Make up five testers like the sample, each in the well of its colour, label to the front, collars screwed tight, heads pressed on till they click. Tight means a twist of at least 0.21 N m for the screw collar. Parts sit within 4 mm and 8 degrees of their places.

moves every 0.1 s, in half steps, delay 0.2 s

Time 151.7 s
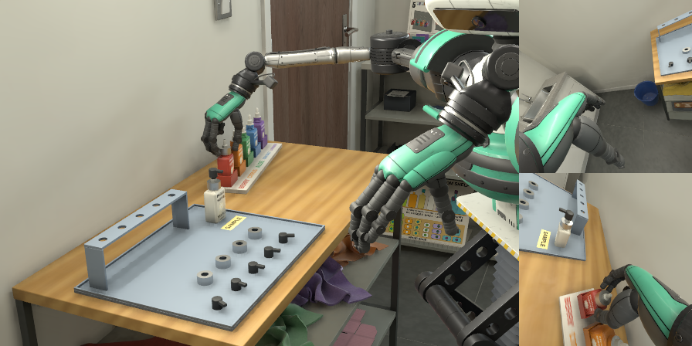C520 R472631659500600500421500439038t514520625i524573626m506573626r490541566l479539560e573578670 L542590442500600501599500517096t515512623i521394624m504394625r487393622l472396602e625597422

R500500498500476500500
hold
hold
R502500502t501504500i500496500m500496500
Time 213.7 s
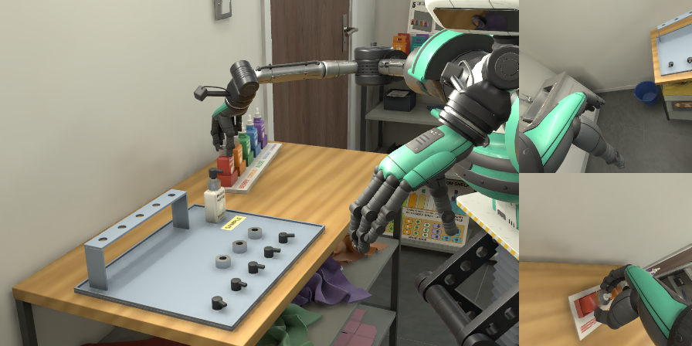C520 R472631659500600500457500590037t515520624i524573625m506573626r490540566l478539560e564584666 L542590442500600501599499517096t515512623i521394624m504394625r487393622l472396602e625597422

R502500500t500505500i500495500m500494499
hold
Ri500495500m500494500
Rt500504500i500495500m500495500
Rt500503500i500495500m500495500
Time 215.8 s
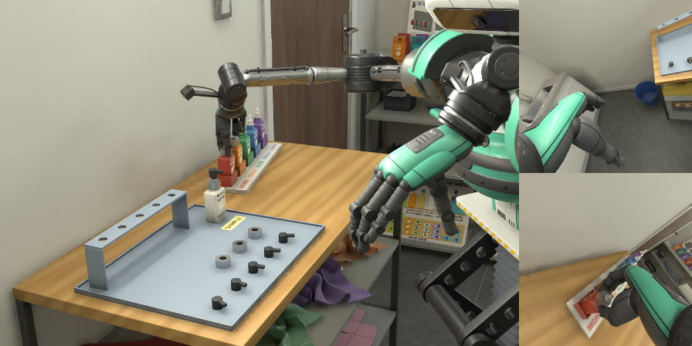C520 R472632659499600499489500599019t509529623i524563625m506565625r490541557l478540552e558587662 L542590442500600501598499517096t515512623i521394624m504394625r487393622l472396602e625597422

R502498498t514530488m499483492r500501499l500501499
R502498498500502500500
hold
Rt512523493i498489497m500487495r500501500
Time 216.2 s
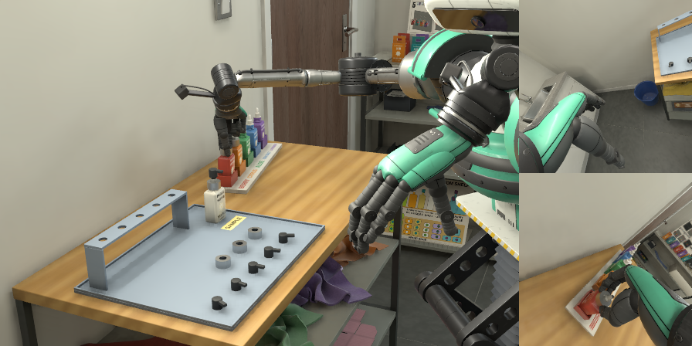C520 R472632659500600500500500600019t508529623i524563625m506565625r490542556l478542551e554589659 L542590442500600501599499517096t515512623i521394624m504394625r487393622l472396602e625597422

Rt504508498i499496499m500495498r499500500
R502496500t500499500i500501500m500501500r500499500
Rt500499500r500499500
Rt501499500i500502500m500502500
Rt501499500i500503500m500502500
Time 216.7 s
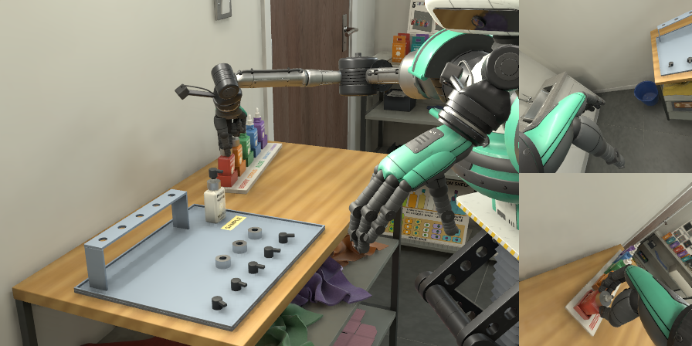C520 R472632659500600500500500600021t508528623i525563625m506566626r490542556l478542551e554589659 L542590442500600501599499517096t515512623i521394624m504394625r487393622l472396602e625597422

R500496500t502495500i500506500m500505500r500500502l500499501
R500484500t504490500i499512500m500509500r500499504l501498503
R500470500t505492501i499509500r500501505l501498506
R500464500t505495501r500499506l501499503e498484502
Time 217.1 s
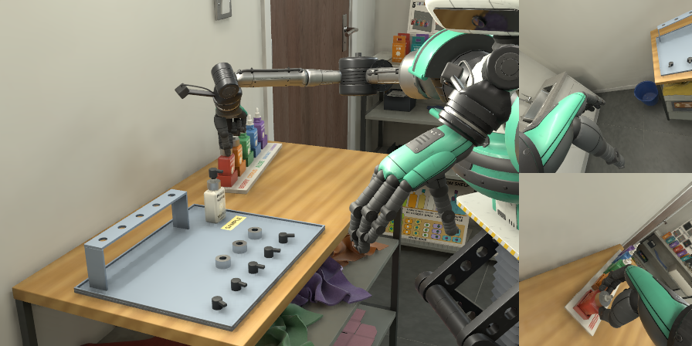C520 R473631659500600500500500600027t508525623i525567625m506569626r490541556l478542551e554589659 L542590442500600501599499517096t515512623i521394624m504394625r487393622l472396602e625597422

R502466500l500500502
R502478500t502500500r500498503l500500502
Rr500500502
Rr500500502
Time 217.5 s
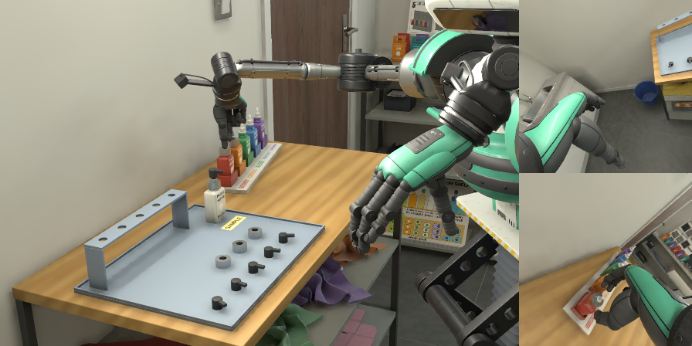C520 R473624659500600500500500600044t514517624i524576625m506576626r490540563l479540555e554586659 L542590442500600501599499517096t515512623i521394624m504394625r487393622l472396602e625597422

Rl500500502
R500498500
R500484500
R500470500
R500462500l501499501
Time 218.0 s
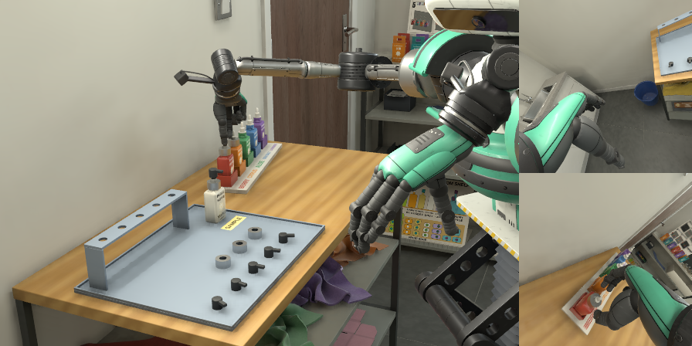C520 R473623659500600500500500600044t515517624i524576625m506576626r490540566l478540559e554586659 L542590442500600501599499517096t515512623i521394624m504394625r487393622l472396602e625597422

R500464500
R500478500
hold
hold
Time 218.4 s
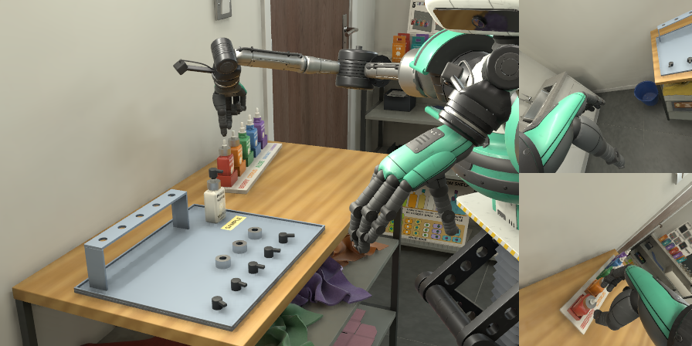C520 R473617659500600500500500600044t515517624i524576625m506576626r490540566l479539560e553584659 L542590442500600501599499517096t515512623i521394624m504394625r487393622l472396602e625597422

hold
B499498500
B496494500
B491487500
B486480500
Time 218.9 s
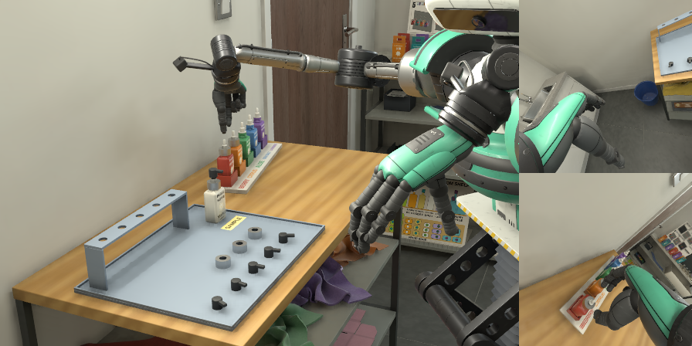C520 R473616659500600500500500600044t515517624i524576625m506576626r490540566l479539560e553584659 L542590442500600501599499517096t515512623i521394624m504394625r487393622l472396602e625597422

B481473501
B477468501
B475464501
B473461500
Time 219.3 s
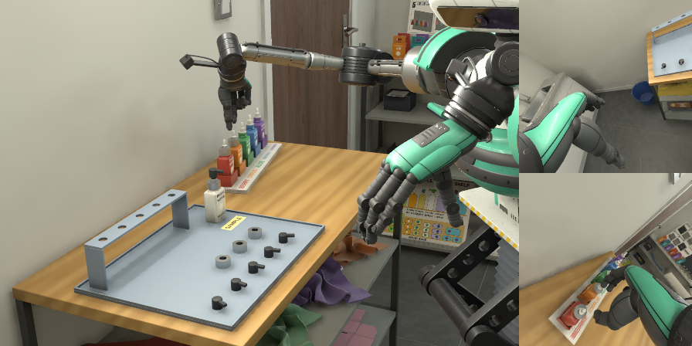C520 R477616667500600500500500600044t515517624i524576625m506576626r490540566l479539560e557584668 L546590451501600501598499517096t515512623i521394624m504394625r487393622l472396602e629597431

B472459501
B471459501
B472459501
B473461500
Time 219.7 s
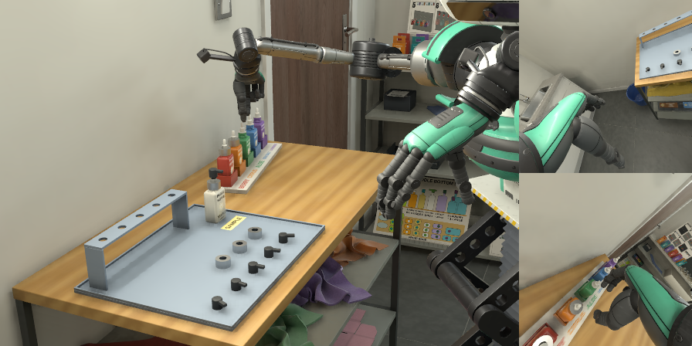C520 R485616685500600500500500600044t515517624i524576625m506576626r490540566l479539560e565584686 L555590469500600501598499518096t515512623i521394624m504394625r487393622l472396602e638597449

B475465500
B478470500
B483475501
B488481501
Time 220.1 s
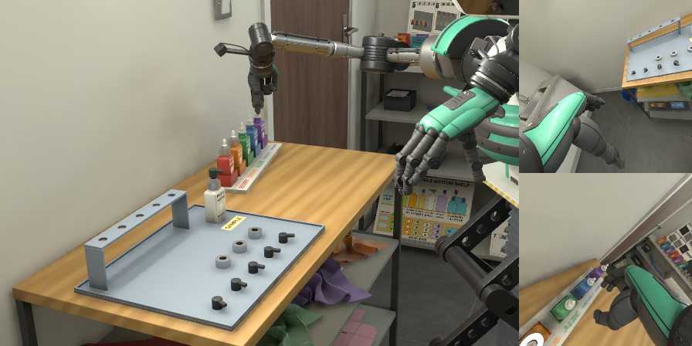C520 R493616704500600499500501600044t515517624i524576625m506576626r490540566l479539560e573584704 L564590488500600500598500518096t515512623i521394624m504394625r487393622l472396602e646597467

B492488500
hold
hold
hold
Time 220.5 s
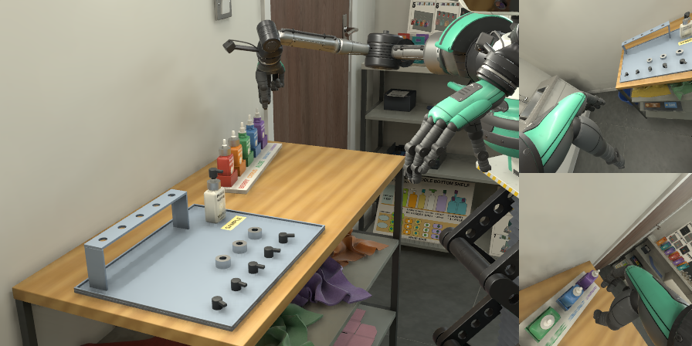C520 R497616713500600499499501600044t515517624i524576625m506576626r490540566l479539560e577584713 L568590497500600500598500518096t515512623i521394624m504394625r487393622l472396602e651597476

hold
hold
hold
hold
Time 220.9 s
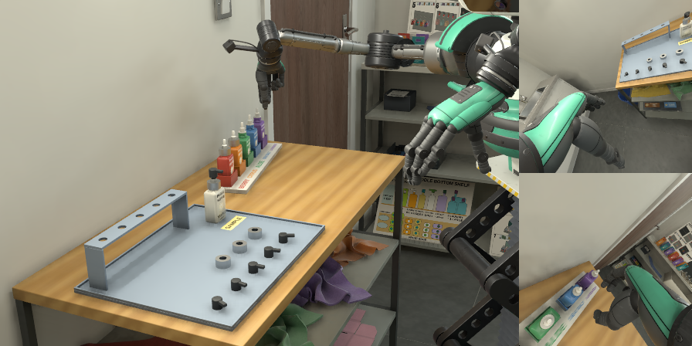C520 R497616712500600500499500600044t515517624i524576625m506576626r490540566l479539560e577584713 L568590496500600501598499518096t515512623i521394624m504394625r487393622l472396602e651597476

hold
R497492481500496500500
R497488463500492500500e491490494
R494488436500484500500e487484492
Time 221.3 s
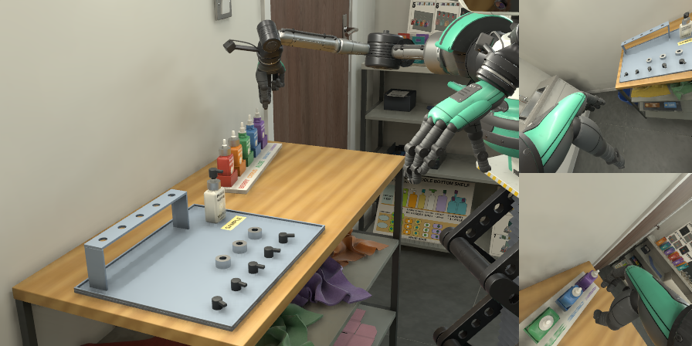C520 R497616713500600500500500600044t515517624i524576625m506576626r490540566l479539560e577584713 L568590496500600501598499518096t515512623i521394624m504394625r487393622l472396602e651597476

R490490413500478500500e482484487
R489498396500470500500e475494481
R490506392500468500500
R492512391498466500500
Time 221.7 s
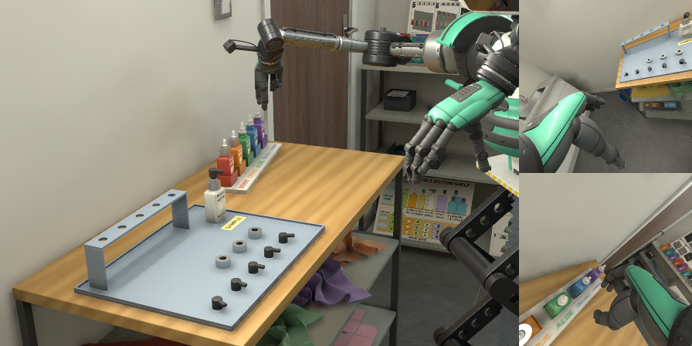C520 R496614700500600500489500599044t515517624i524576625m506576626r490540566l479539560e575582711 L568590496500600501598500518096t515512623i521394624m504394625r487393622l472396602e651597476

R493510393498464500500
R495510395500462500500
R494510399500462500500
R494510401498462500500e473500469
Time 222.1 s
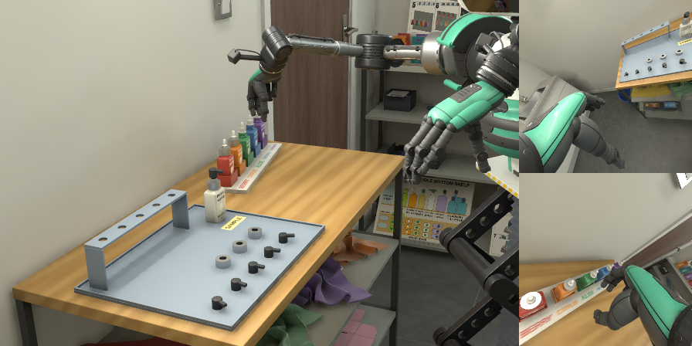C520 R494615677500600500464500593044t515517624i524576625m506576626r490540566l479539560e569584706 L568590496500600501598499518096t515512623i521394624m504394625r487393622l472396602e651597476

R493510405498464500500
R493508407500462500500
R495510407500462500500
R494510409498462500500
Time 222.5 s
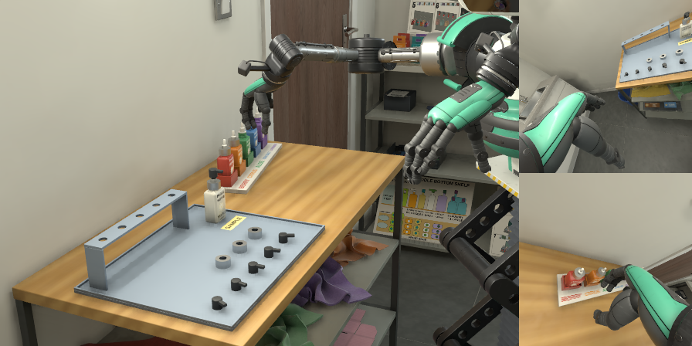C520 R493617656500600500440500580044t515517624i524576625m506576626r490540566l479539560e563585699 L568590496500600501598499518096t515512623i521394624m504394625r487393622l472396602e651597476

R494510409498464500500
R494508411500464502500e480502464
R494508411500462502500e480500464
R494508411498462500500e481500462
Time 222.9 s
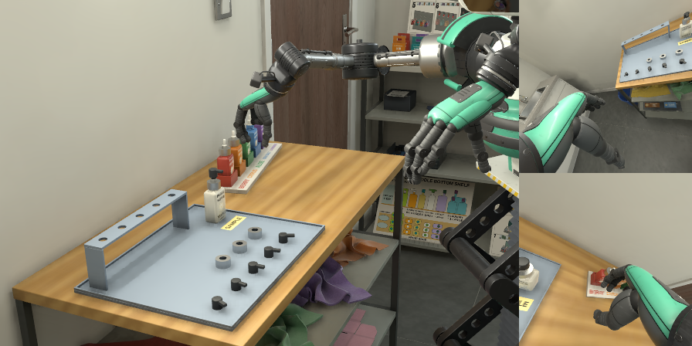C520 R492620636501600500420501560044t515517624i524576625m506576626r490540566l479539560e558587691 L568590496500600501598499518096t515512623i521394624m504394625r487393622l472396602e651597476

R492510409498462500500
R491508409500462502500
R491508409500464502500
R489510406498464502500
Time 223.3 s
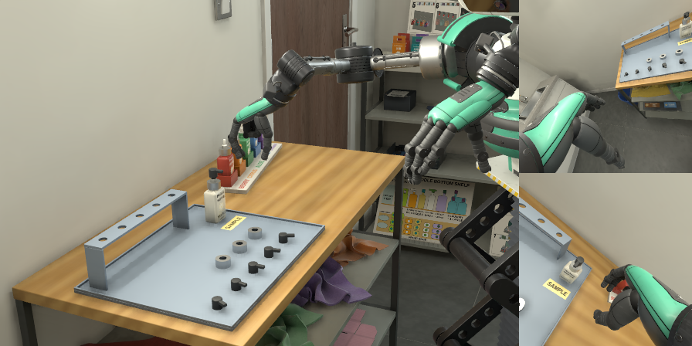C520 R490622617501600500407501536044t515517624i524576625m506576626r490540566l479539560e554587682 L568590496500600501598499518096t515512623i521394624m504394625r487393622l472396602e651597476

R487512406498462500500
R485524406500462500500e488502443
R485534406500464502500e491504441
R483542405498464502500e494512436
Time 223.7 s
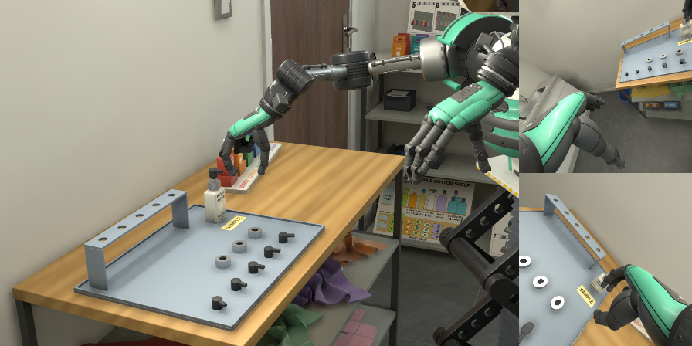C520 R488624597501600500400501509044t515517624i524576625m506576626r490540566l479539560e551588671 L568590496500600501598500518096t515512623i521394624m504394625r487393622l472396602e651597476

R479546405498464502500e499516429
R477546404498466502500e501514417
R475546404498470502500e507510408
R474546408500474502500
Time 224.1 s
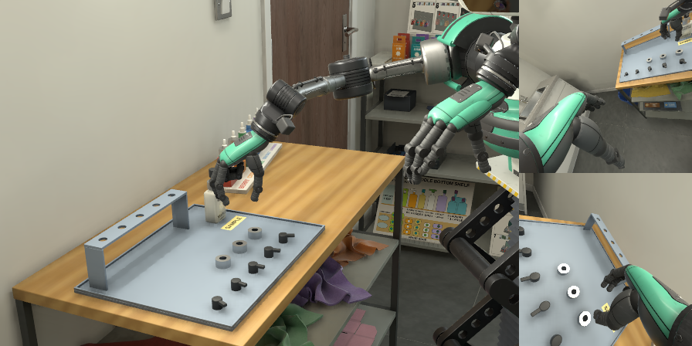C520 R484632576501600501402501482044t515517624i524576625m506576626r490540566l479539560e549590656 L568590496500600501598499518096t515512623i521394624m504394625r487393622l472396602e651597476

R473544416500478502500
R478536435498486502500e526490405
R483526458e526486426
R489510482
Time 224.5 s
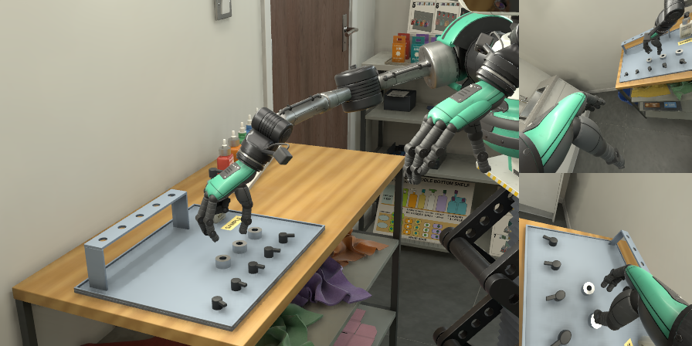C520 R479642556501600501407501462044t515517624i524576625m506576626r490540566l479539560e553591634 L568590496500600501598499518096t515512623i521394624m504394625r487393622l472396602e651597476

hold
hold
hold
hold
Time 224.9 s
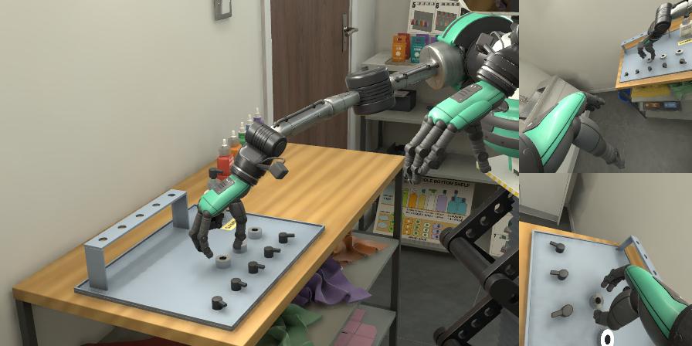C520 R477645550500600500408500460044t515517624i524576625m506576626r490540566l479539560e556589623 L568590496500600501598500518096t515512623i521394624m504394625r487393622l472396602e651597476

hold
hold
R500500502
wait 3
R502510498
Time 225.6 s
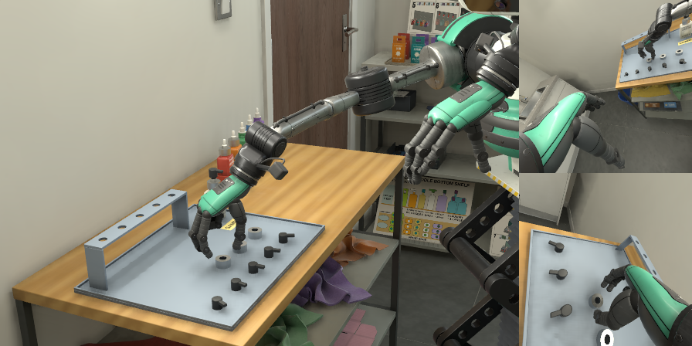C520 R477646551500600500408500460044t515517624i524576625m506576626r490540566l479539560e556589624 L568590496500600501598499518096t515512623i521394624m504394625r487393622l472396602e651597476

R504522499
R504528499
R500524498
R500516498
hold
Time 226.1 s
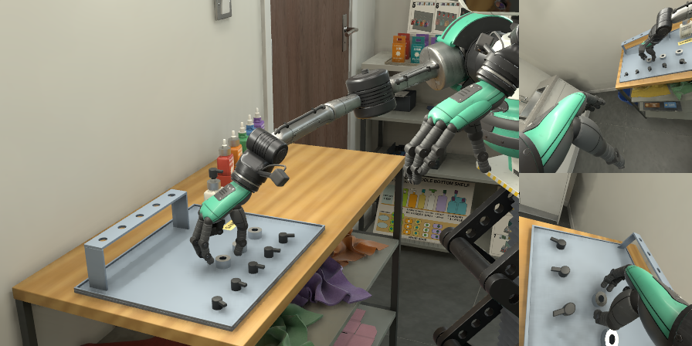C520 R477649551500600500408500460044t515517624i524576625m506576626r490540566l479539560e557591623 L568590496500600501598499518096t515512623i521394624m504394625r487393622l472396602e651597476

hold
R500498502
hold
hold
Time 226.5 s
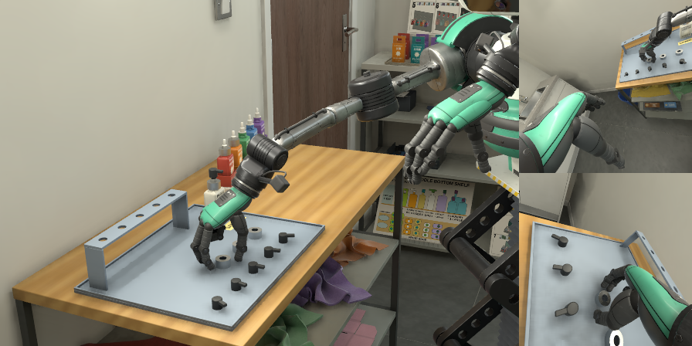C520 R477652550500600500408500460044t515517624i524576625m506576626r490540566l479539560e558592622 L568590496500600501598499518096t515512623i521394624m504394625r487393622l472396602e651597476

Rt500503500i500498500m500497499
Rt500505500i500495500m500494499
Rm500495500
Rt500504500i500496500m500496500
Rt500504500i500496500m500496500
Ri500496500m500495500
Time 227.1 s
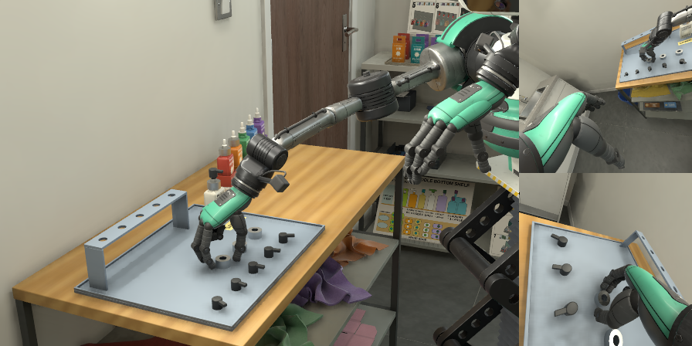C520 R477652551500600500408500460035t515521624i524572625m506572625r490540566l479539560e558592622 L568590496500600501598499518096t515512623i521394624m504394625r487393622l472396602e651597476

Rt500504500i500496500
Rt500504500i500496500m500496500
Rt500504500i500496500m500495500
Rt500499500i500496500m501500500
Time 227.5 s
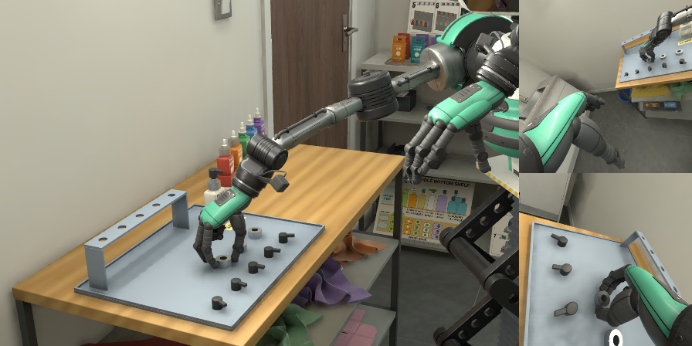C520 R477652551500600500408500460026t515525624i524567625m506567625r490540566l479539560e558592622 L568590496500600501598499518096t515512623i521394624m504394625r487393622l472396602e651597476

Rt500502500i500499500m500499500
Rt501508498i500498499m500497498r500501499l500500499
Rt501514497i499497499m500495498r500500497l500500497
R500496502t501511497i499497499l501500497
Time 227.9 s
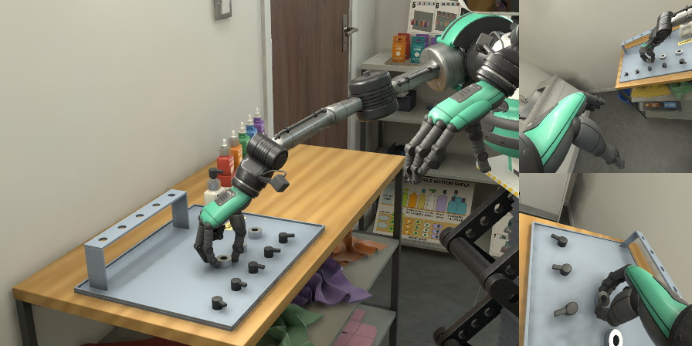C520 R477651551500600500408500460025t515525625i524565625m506566626r490540566l479539560e558592622 L568590496500600501598499518096t515512623i521394624m504394625r487393622l472396602e651597476

R501482504i499496499r500500497
R504464513500498500500r500500497l501501497
R510454536500494500500m499494498
R517450562500490500500t500511498i499495499r500500497
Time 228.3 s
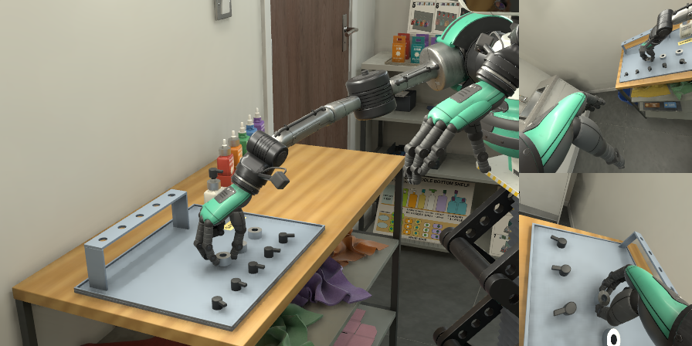C520 R478649551500600500408500460023t515527624i524565625m507566625r491540562l480539557e557591623 L568590496500600501598499518096t515512623i521394624m504394625r487393622l472396602e651597476

R525454586500488500500i499494499m500493498r500500497l500500498
R528458599500486498500t501513497l500500498e483492635
R529462605500484498500r499501498l500500498e496488631
R527462605500484498500r499501498l500501498
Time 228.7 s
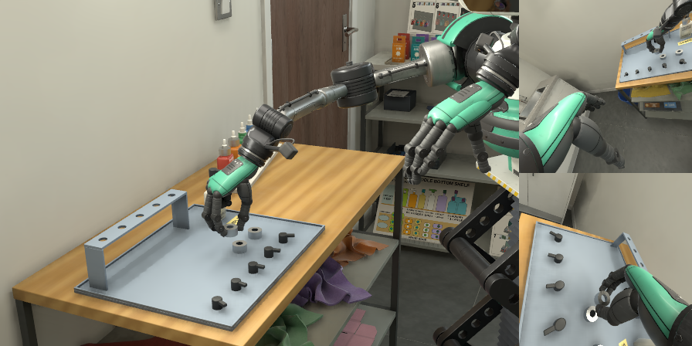C520 R481639565499600500411499454022t515527624i523565625m506565625r491540559l479540554e550591645 L568590496500600501598499518096t515512623i521394624m504394625r487393622l472396602e651597476

R527466605501482496500
R525468606501480496500
R523472608500480498500m499493497r500502499l500501499
R520474610500480498500
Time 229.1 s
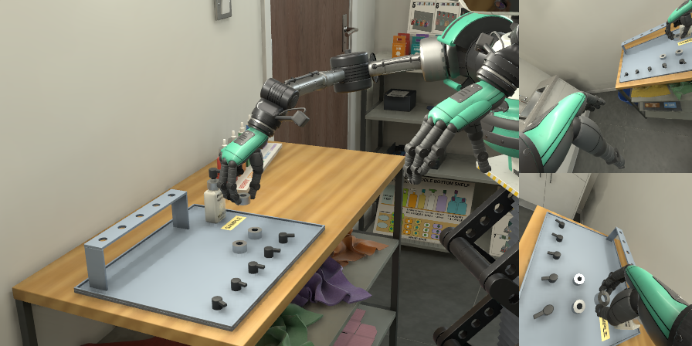C520 R487632587499600500418499443022t515528624i523565626m507565626r490541557l479541552e551589671 L568590496500600501598499518096t515512623i521394624m504394625r487393622l472396602e651597476

R518476611500480498500e544488590
R516476611500478498500e546482582
R512476610500478498500
R508476611500478498500
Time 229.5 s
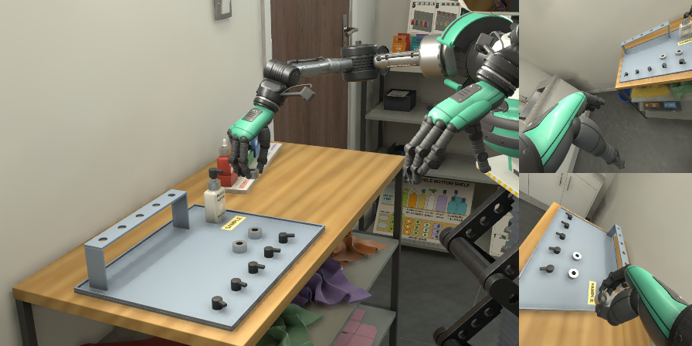C520 R491626610499600500427499432022t515527624i523565626m506565625r490542556l478542551e559587692 L568590496500600501598499518096t515512623i521394624m504394625r487393622l472396602e651597476

R503476613500478498500
R500478612500480498500
R495476613500480498500
R493476613500480498500
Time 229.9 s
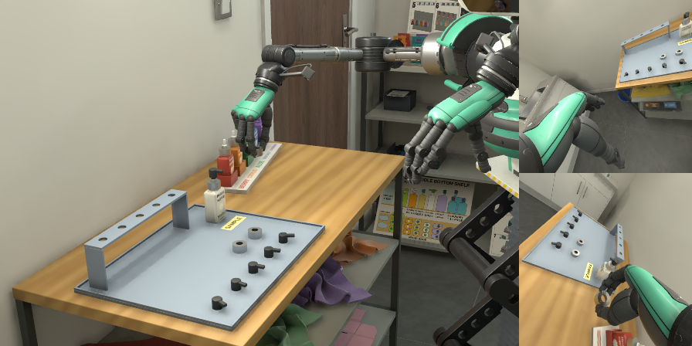C520 R493621634499600500439500421022t515527624i523565626m506565625r490542556l478542551e569585706 L568590496500600501598499518096t515512623i521394624m504394625r487393622l472396602e651597476

R490476610500480498500
R486476609500482500500e510486510
R482476609500482500500e502486502
R480476608500482500500e491488494
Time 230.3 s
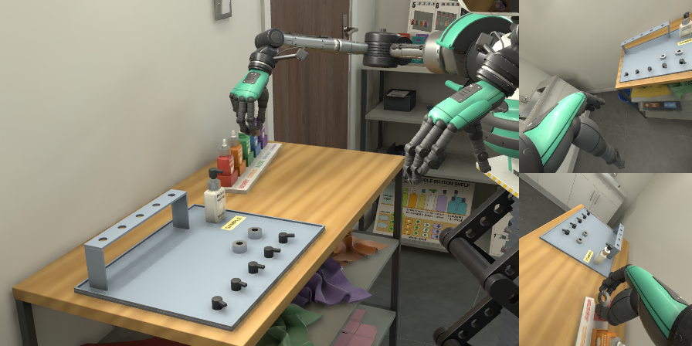C520 R491616657500600500451500413022t515527624i523565626m506565625r490542556l478542551e576583712 L568590496500600501598499518096t515512623i521394624m504394625r487393622l472396602e651597476

R476478607502484498500
R472480607502486498500
R472500595502488500500
R474526583502490500500
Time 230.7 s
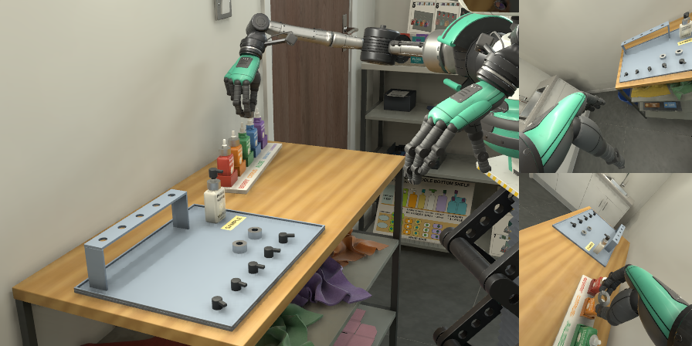C520 R486611680500600500462500408022t515527624i523565626m506565625r490542556l478542551e574580711 L568590496500600501598500518096t515512623i521394624m504394625r487393622l472396602e651597476

R481540558502494498500
R491540529t500513497i500494498m500494498
R496526511
hold
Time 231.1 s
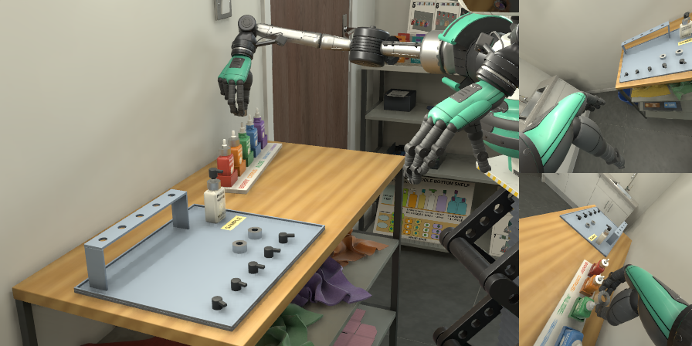C520 R482617695500600499468499405022t515527624i523565626m506565625r490542556l478542551e566579703 L568590496500600501598500518096t515512623i521394624m504394625r487393622l472396602e651597476

R500500500
hold
hold
R502510498
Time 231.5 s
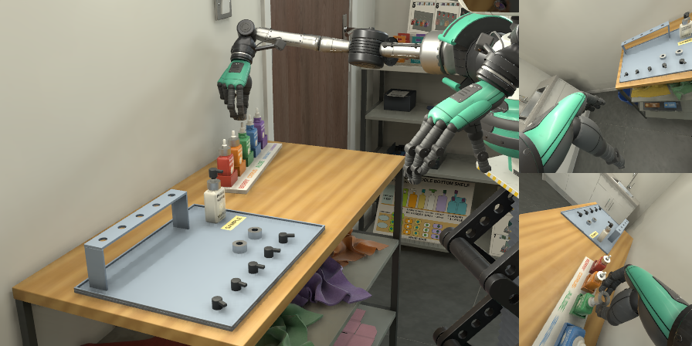C520 R481619696500600500468500405022t515527624i524564625m506565625r490542556l478542551e565580702 L568590496500600501598500518096t515512623i521394624m504394625r487393622l472396602e651597476

R505522497
R504530499
R502532500
R500530500
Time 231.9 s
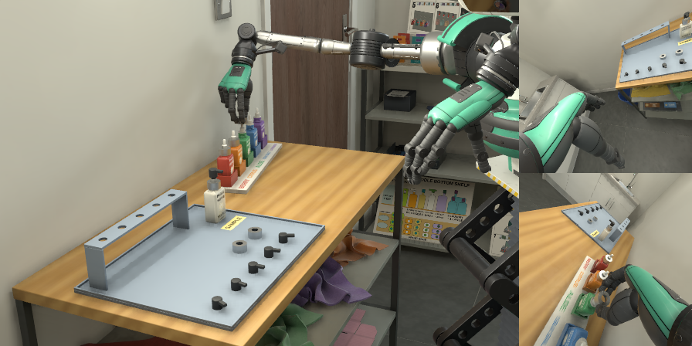C520 R482622696500600500468500405022t515527624i524564625m506565625r490542556l478542551e566581703 L568590496500600501598499518096t515512623i521394624m504394625r487393622l472396602e651597476

R498526498
R498516498
hold
R500500500
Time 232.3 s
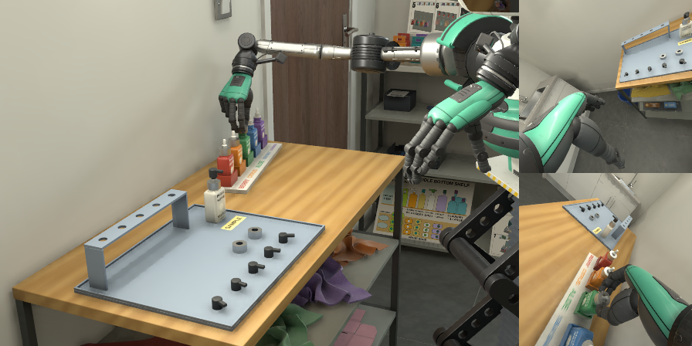C520 R482628696500600500467500405022t515527624i524564625m506565625r490542556l478542551e567584703 L568590496500600501598499518096t515512623i521394624m504394625r487393622l472396602e651597476

hold
R500500500500502500500t502514496
R500500500500522500500m500493498
R500500500500550500500e555502553
R502500502500576502500
R502500500500594502500
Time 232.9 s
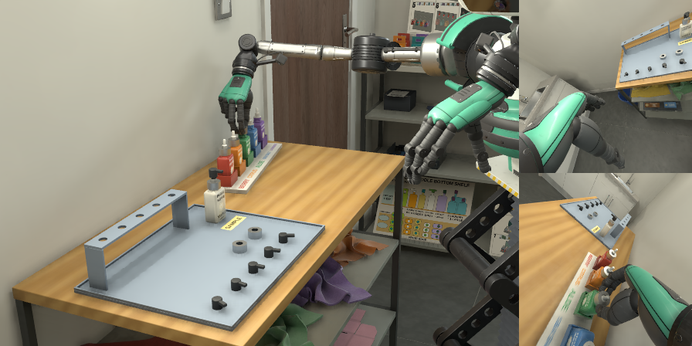C520 R481629695500600500462500408022t515527624i524564625m506565625r490542556l478542551e569585705 L568590496500600501598499518096t515512623i521394624m504394625r487393622l472396602e651597476

R502500500500598502500
R502500498500596502500
R500500498500594502500
R500500498500592502500
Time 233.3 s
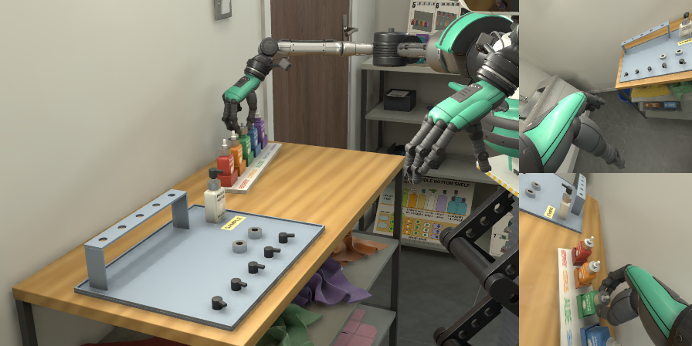C520 R482629696501600501415501448022t515528624i524564625m506566626r490542556l478542551e584583717 L568590496500600501598499518096t515512623i521394624m504394625r487393622l472396602e651597476

R500500500500592500500
R500500500500600500500e472500485
R500500498502606500500
R500500498502610498500
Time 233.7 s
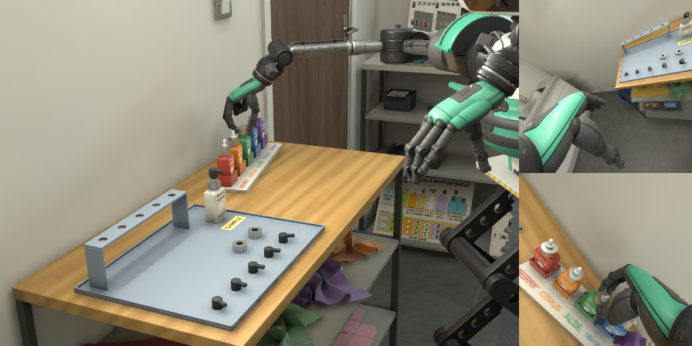C520 R482629696500600499401500513022t515528624i524564625m506566626r490542556l478542551e587582719 L568590496500600501598499518096t515512623i521394624m504394625r487393622l472396602e651597476

R500500500502612498500
R500500500502612498500e419512432
R500500500502612498500t503514496i498494498m500492497
R500500498502612498500
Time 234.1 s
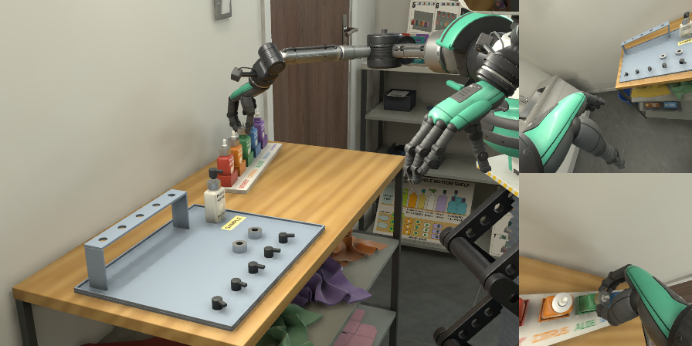C520 R482629696499600499440500580022t515528624i524564625m506566626r490542556l478542551e576584712 L568590496500600501598499518096t515512623i521394624m504394625r487393622l472396602e651597476

R501500496500604498500
R503498496500566498500
R504498499501526496500
hold
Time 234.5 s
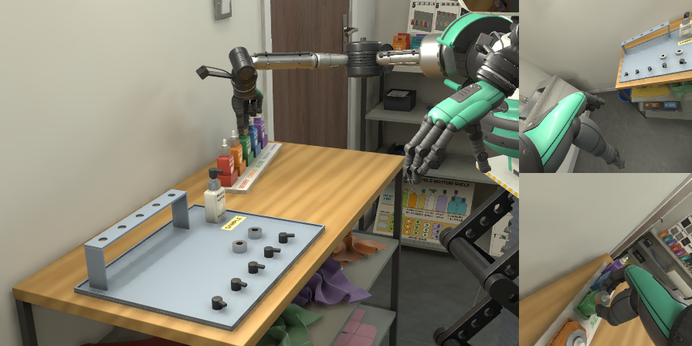C520 R482629696499600499515501599022t515528624i523564625m507565625r490542556l478542551e560586694 L568590496500600501598499518096t515512623i521394624m504394625r487393622l472396602e651597476

hold
hold
hold
Rt501507498i500497499m500496498
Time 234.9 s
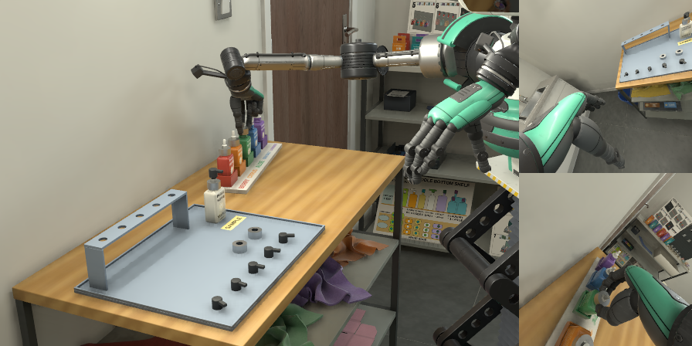C520 R482629695500600500526500597022t516528624i523565625m507565625r490542556l478542551e558586691 L568590496500600501598499518096t515512623i521394624m504394625r487393622l472396602e651597476

R500500500500494500500t500499500i500499500m500499500
R500500500500476500500i500501500m500501500
R500500500500452500500t500499500i500502500m500502500e530496546
R500500500500424500500t500499500i500503500m500503500
R500500500498402500500t500498500i500503500m500503500
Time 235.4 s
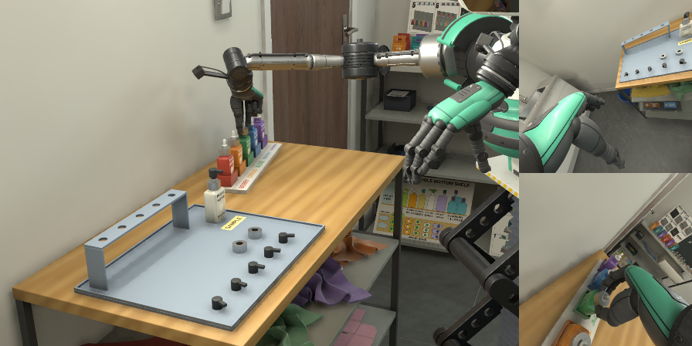C520 R482629695500600500514500599025t516526624i524566625m507566626r490542556l478542551e559586693 L568590496500600501598499518096t515512623i521394624m504394625r487393622l472396602e651597476

R502500500498390500500t499495500i500506500m500506500r500500503l500499503
R500498500498386500500r500499504
R500500500498386500500i500503500r500497504l501498506
R500500500498388502500r500498505
